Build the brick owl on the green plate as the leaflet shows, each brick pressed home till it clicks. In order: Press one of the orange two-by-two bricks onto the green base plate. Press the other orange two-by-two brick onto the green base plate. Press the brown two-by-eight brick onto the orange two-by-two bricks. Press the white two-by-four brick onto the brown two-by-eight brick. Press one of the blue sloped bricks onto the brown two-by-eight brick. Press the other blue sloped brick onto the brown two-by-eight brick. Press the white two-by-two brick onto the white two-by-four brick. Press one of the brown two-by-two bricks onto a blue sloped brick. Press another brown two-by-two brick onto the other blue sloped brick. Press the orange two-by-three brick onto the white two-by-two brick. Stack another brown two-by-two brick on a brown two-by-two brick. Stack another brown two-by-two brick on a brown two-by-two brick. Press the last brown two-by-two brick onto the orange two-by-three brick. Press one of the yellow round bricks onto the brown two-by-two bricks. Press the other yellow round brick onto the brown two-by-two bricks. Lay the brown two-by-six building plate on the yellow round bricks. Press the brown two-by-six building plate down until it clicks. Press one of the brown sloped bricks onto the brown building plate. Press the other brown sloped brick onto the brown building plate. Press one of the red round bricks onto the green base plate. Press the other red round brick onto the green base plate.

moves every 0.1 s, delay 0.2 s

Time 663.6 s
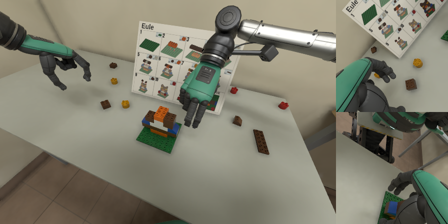C547 R525567309499600500449499414055t515512624i524581625m506582625r490541563l478539557e600519285 L429561336500600500434499425057t515489624i524418625m506417625r490460566l478461560e380536244 E491529

R531510497500508500500l501500501 L511533519501513500500
R524508497500506500500 L508525513501509500500
R517508498500504499500r500499501l500500501 L505520508501506500500
R510505499500503499500 L503512504
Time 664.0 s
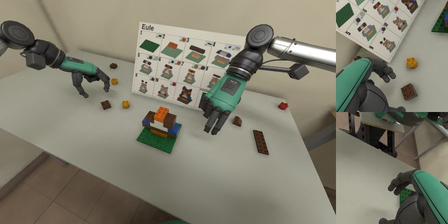C547 R539572308499600500438500422055t515512624i524581625m506582625r490541565l479539559e612523273 L434576344500600500420500439057t515489624i524418625m506417625r490460566l478461560e388542254 E491529

L501506501500501500500
L500501500
hold
hold
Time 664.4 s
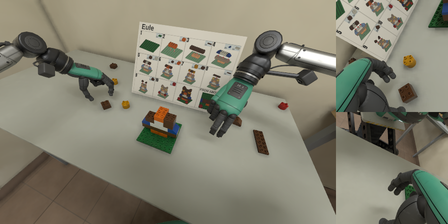C547 R544574307500600500434500425055t515512624i524581625m506582625r490540566l479539560e615525269 L436583347500600500417500444057t515489624i524418625m506417625r490460566l478461560e390545257 E491529

hold
L502508499t500496500i500503500m500503500
L503516498t500494500i500505500m500505500
L503519498i500505500
L502516499t500496500i500505500m500505500
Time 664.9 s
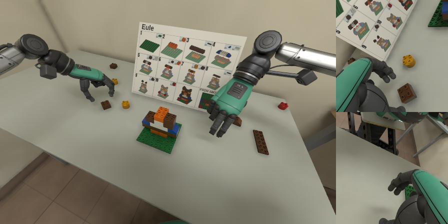C547 R544574307500600500434500425055t515512624i524581625m506582625r490540566l479539560e615525269 L436584347500600500417500444056t515489624i524418625m506417625r490460566l478461560e390545257 E491529

L502513499t500496500i500505500m500505500
L501509499t500496500i500505500m501505500
L500506499t500496500i500505500m501505500
L500503500t500496500i500505500m500505500
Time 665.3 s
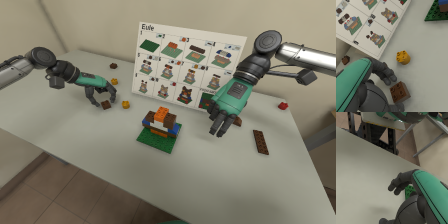C547 R544574307500600500434500425055t515512624i524581625m506582625r490540566l479539560e615525269 L437591346500600500417500444041t515482624i524426625m506425625r490460566l478461560e390548256 E491529

Lt500496500i500505500m500505500
Lt500496500i500505500m500505500
Lt500496500i500505500m500505500
L500498500t499500500i500499500m500505500
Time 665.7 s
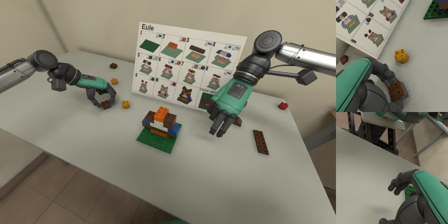C547 R544574307500600500434500425055t515512624i524581625m506582625r490540566l479539560e615525269 L437593346500600500417500444031t515477625i524432625m506431625r490460566l478461560e390549256 E491529

L500494500t501486496i499506498m500506497r500499499l500500499e499496500
L501488499t502471491i498513496m499511495r500500497l501500497e498492500
L504481497500498500500t504461485i498518494m499516492
L509477494500497500500t504464485m499517492r500500497l501499497
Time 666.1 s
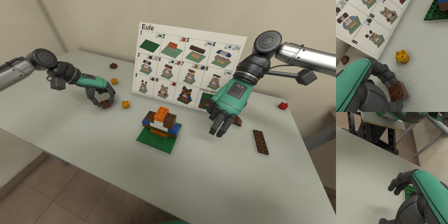C547 R544574307500600500434500425055t515512624i524581625m506582625r490540566l479539560e615525269 L437592346500600500417500444028t515477625i524434625m507434626r490460566l478461559e390548256 E491529

L518476489500494500500t504463485i497520493m499518492r500500497
L528477484500490500500t504464485r500500497l500500498
L536478480500488500500r500500497l500500498
L540480477500487499500
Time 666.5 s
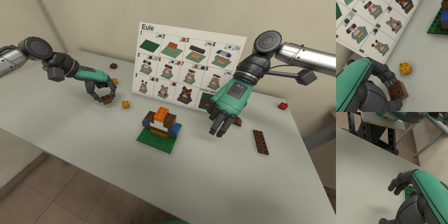C547 R544574307500600500434500425055t515512624i524581625m506582625r490540566l479539560e615525269 L443582343500600500421500438026t515474624i523434625m506434625r490460562l479460556e389545255 E491529

L542480476500486499500r500499497l500499498
L542480475499485500500
L543479475499485500500e507487512
L542480476499486500500r499499498l500499498
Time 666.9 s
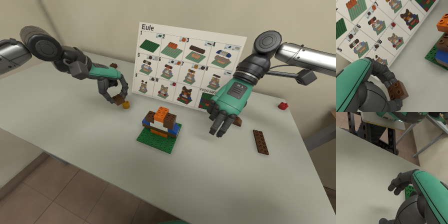C547 R544574307500600500434500425055t515512624i524581625m506582625r490540566l479539560e615525269 L460573333500600500435500424025t515474624i523434625m506434625r491459558l479459553e387542254 E491529

L541481477499486500500
L538482479500487499500
L532486481500489499500t503464485r500498499
L526490484500491500500
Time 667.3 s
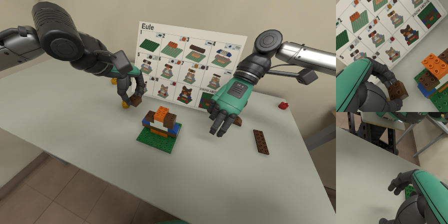C547 R544574307500600500434500425055t515512624i524581625m506582625r490540566l479539560e615525269 L476565324500600500450500413025t515474624i523434625m506434625r490459556l478458551e392536260 E491529

L518498490499494500500
L510504495499496500500
L504504498
hold
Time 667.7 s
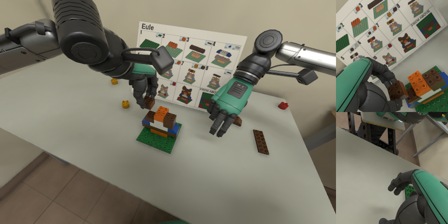C547 R544574307500600500434500425055t515512624i524581625m506582625r490540566l479539560e615525269 L487562317500600500463500407025t515474624i523434625m506434625r490457556l478458551e399533267 E491529

hold
hold
L500505500501501499500
L501510500501502499500
L501511500
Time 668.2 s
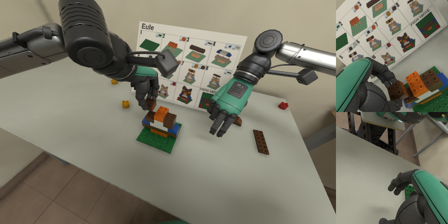C547 R544574307500600500434500425055t515512624i524581625m506582625r490540566l479539560e615525269 L488562317500600500464500407025t515474624i523434625m506434625r490457556l478458551e400534268 E491529

L501510500
L502511500
L503511499e499502499
L502508499
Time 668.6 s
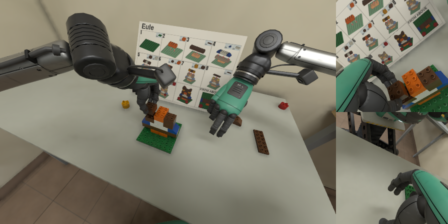C547 R544574307500600500434500425055t515512624i524581625m506582625r490540566l479539560e615525269 L489567317501600500462501407025t515474624i523434625m506434625r490457556l478458551e399536267 E491529

L500505500501500500500
L499504499
L499503498
L500507499
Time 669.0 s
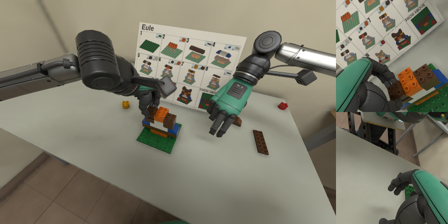C547 R544574307500600500434500425055t515512624i524581625m506582625r490540566l479539560e615525269 L489571317501600501462501408025t515474624i523434625m506434625r490457556l478458551e399538267 E491529

L500511500
L500510500
hold
hold
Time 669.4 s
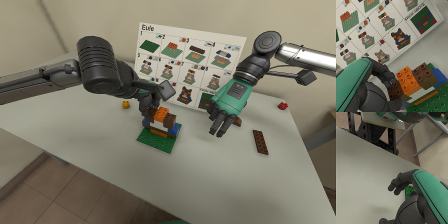C547 R544574307500600501434500425055t515512624i524581625m506582625r490540566l479539560e615525270 L489572317501600502462502408025t515474624i523434625m506434625r490457556l478458551e399539267 E491529

hold
L500504500t502472490i499515495m500514494
L500500500t501490498i500505499m500505499
L500499500t500501500i500499500m500499500
L500498500t500501500
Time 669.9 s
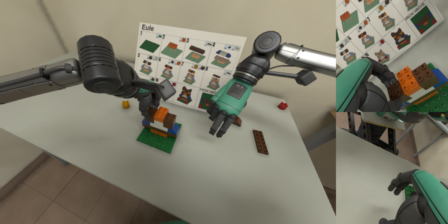C547 R544574307500600500434500425055t515512624i524581625m506582625r490540566l479539560e615525270 L489572317501600501462502407026t515474624i523434625m506434625r490457556l478458551e399538267 E491529

L500491499t500501500i499498500m500498500
L498483499t500501500i500498500m500498500
L489478498500501500500t500505500i500495500m500495500r500501501l500501501
R500500500 L478480498500503500500t500510500i501489500m500490500r500501502
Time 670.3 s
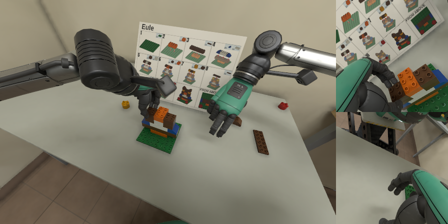C547 R544574307500600500434500425055t515512624i524581625m506582625r490540566l479539560e615525269 L489569317501600501462501408031t515477624i522431625m506431625r490457556l478458551e399538267 E491529

L463493496500505500500t500512500i501487500m500487500r500502506l501502505
L452509495499506500500t500508500i501492500m500491500r500501504l501501504e465503461
L448517494499506501500r500503504
L451517495500505501500i500499500r500502503l500500502
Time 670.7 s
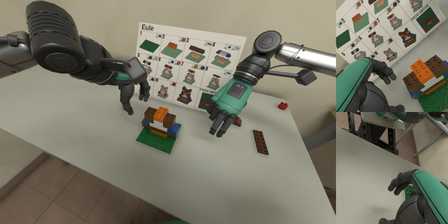C547 R544574307500600500434500425055t515512624i524581625m506582625r490540566l479539560e615525269 L477565316501600501457501410053t515487624i524419625m506419625r490459560l479460554e392536261 E491529

L458515496500504501500r500501503
L466512496499504500500l500500502
L475510497499503500500r500500502l500500502
L483508498500502500500r500500502
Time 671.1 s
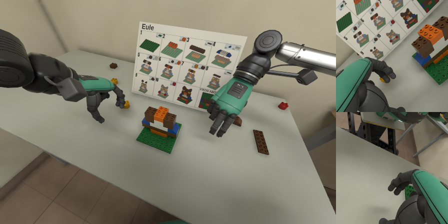C547 R544574307500600500434500425055t515512624i524581625m506582625r490540566l479539560e615525269 L458571314500600501451501413058t514490624i524417625m506417625r490461564l478460557e380538243 E491529

L492504499r500499501l500500501
Lr500499501l501500501
hold
L500500500
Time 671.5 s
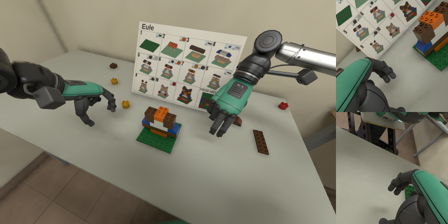C547 R544574307500600500434500425055t515512624i524581625m506582625r490540566l479539560e615525269 L452574313500600500448500414058t514490624i524417625m506417625r490460566l479460559e377538235 E491529

hold
B500503495
B501510487
B502517477
B502524468
B503530459
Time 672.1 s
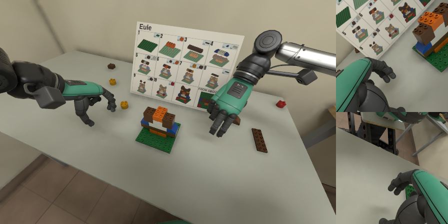C547 R544574307500600500434500425055t515512624i524581625m506582625r490540566l479539560e615525270 L451574313500600500449500414058t514490624i524417625m506417625r490460566l479460559e377538234 E491529

B504536450
B505541442
B506546436
B506550431
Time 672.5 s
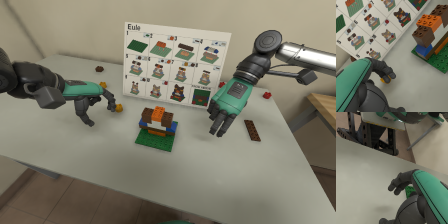C547 R544574307500600500434500425055t515512624i524581625m506582625r490540566l479539560e616525272 L452574313500600500449500414058t514490624i524417625m506417625r490460566l479460559e378538233 E491529

B507553426
B508556422
B509558419
B508559417
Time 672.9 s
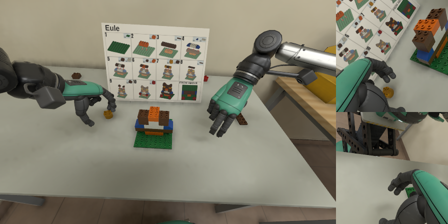C547 R544574307500600500434500425055t515512624i524581625m506582625r490540566l479539560e616525273 L452574313500600500449500414058t514490624i524417625m506417625r490460566l479460559e379538232 E491529

B508560417
B508559418
B508557421
B508555424
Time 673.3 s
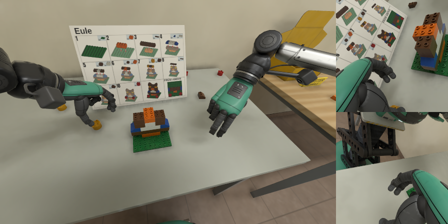C547 R544574307500600500434500425055t515512624i524581625m506582625r490540566l479539560e616525273 L452574313500600500449500414058t514490624i524417625m506417625r490460566l479460559e379538232 E491529

B507552428
B506548432
B505544439
B505539446
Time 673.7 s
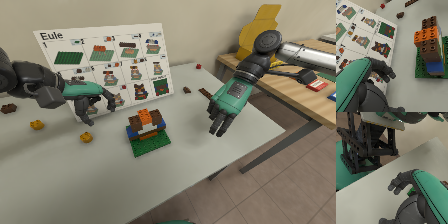C547 R544574307500600500434500425055t515512624i524581625m506582625r490540566l479539560e616525269 L452574313500600500449500414058t514490624i524417625m506417625r490460566l479460559e377538235 E491529

B504533454
B503527463
B502520472
B501513481
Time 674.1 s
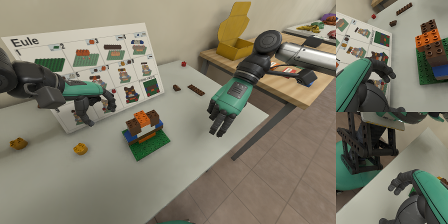C547 R544574307500600500434500425055t515512624i524581625m506582625r490540566l479539560e616525271 L452574313500600500449500414058t514490624i524417625m506417625r490460566l479460559e378538234 E491529

B500506491
hold
hold
E504501
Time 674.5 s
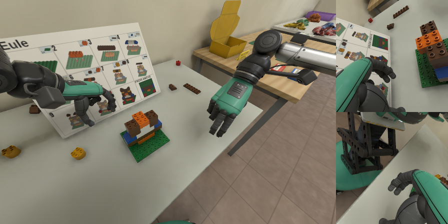C547 R544574307500600500434500425055t515512624i524581625m506582625r490540566l479539560e616525269 L452574313500600500449500414058t514490624i524417625m506417625r490460566l479460559e377538235 E491529

E522501
E547502
E566503
E563503
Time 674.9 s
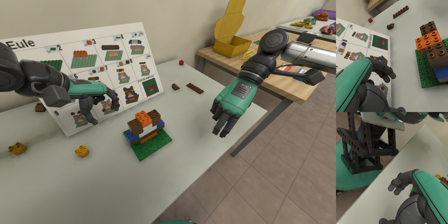C547 R546574306500600500433500426055t515512624i524581625m506582625r490540566l479539560e616525267 L454574314500600500447500415058t514490624i524417625m506417625r490460566l479460559e377538238 E492530

E542502
hold
hold
hold
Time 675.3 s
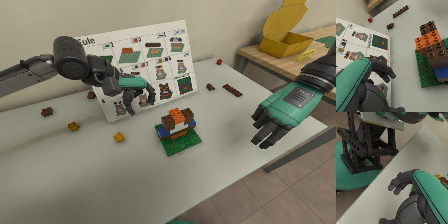C548 R564574293500600500417500445055t515512624i524581625m506582625r490540566l479539560e622525237 L476574323500600500428500431058t514490624i524417625m506417625r490460566l479460559e384538268 E507530

hold
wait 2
L493498499500501500500
L484497497500502500500
L472497495500503500500
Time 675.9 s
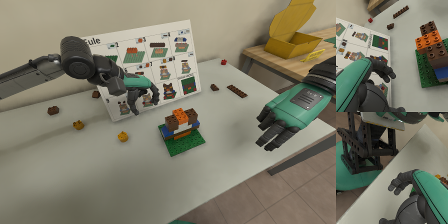C548 R565574292500600500416500446055t515512624i524581625m506582625r490540566l479539560e622525235 L478574323500600500427500432058t514490624i524417625m506417625r490460566l479460559e384538269 E508530

L463498494500505500500
L454499494500506500500
L449499493500506500500
L446500494500506500500
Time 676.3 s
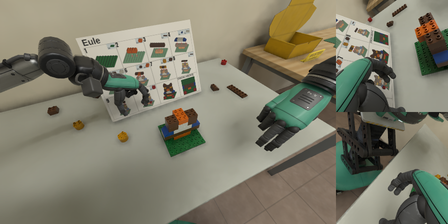C548 R565574292500600500416500446055t515512624i524581625m506582625r490540566l479539560e622525235 L467573322500600500424500436058t514490624i524417625m506417625r490460566l479460559e378536260 E508530

L445499496500506500500
L445499499500506501500
L445500502500506501500
L445501504499506501500
